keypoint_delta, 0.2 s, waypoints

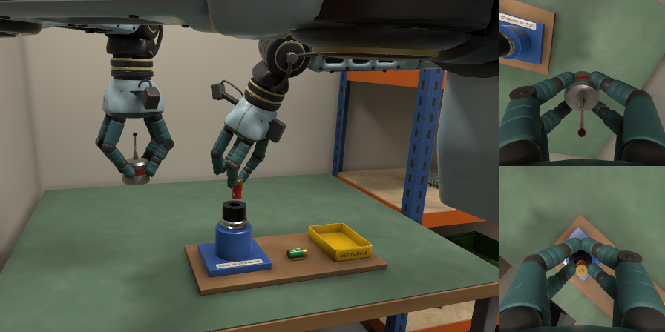R -27 187 661, -35 91 20, 50 0 87, 0, tips 19 -7 130, 19 6 130, -19 14 131, -19 -15 131. L -171 166 605, 0 100 0, -85 0 -53, 15, tips 19 15 129, 19 -16 130, -19 -16 129, -19 16 130. Base. Camera 358, 1 26 97, 100 -3 0

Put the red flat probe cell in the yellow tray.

R539494520502501484496501487t500502499i500497499m500494498r500505498 L501499500511501508486501493t498484493i504529484m504528485r504471483 B500500500
